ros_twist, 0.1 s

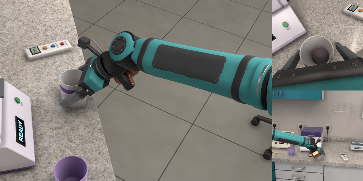R 667 468 49, 28 67 -69, 92 -39 0, 110. Camera -53 525 719, 69 -24 -68, -26 -96 7

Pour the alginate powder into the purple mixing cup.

twist: {linear: {x: 0.000, y: 0.000, z: 0.000}, angular: {x: 0.00, y: 0.00, z: 0.00}}
gripper: {position: 0.110}
